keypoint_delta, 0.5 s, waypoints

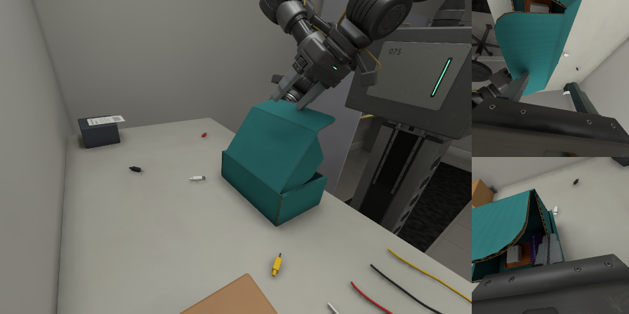R 87 227 601, -67 60 -44, -53 2 85, 2. L 131 106 491, -50 83 27, -79 -31 -52, 80. Base. Camera 1159, 3 47 88, 100 -6 0

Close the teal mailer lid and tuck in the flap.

R500500500521499466478501534 L501500499500499499500499499 B500500500
